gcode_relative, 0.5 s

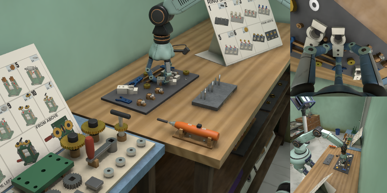R 591 62 29, 0 0 -100, 3 100 0, 29, tips 0 -24 146, 18 11 146, -20 11 146. Base. Camera -14 1125 584, 48 -75 -46, -85 -53 -2

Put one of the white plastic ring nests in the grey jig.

G91 G1 X-46.2 Y13.7 Z37.0 A0.1 B-0.2 C-6.3 S14.4
M100 (index) 1.0 0.0 -0.2
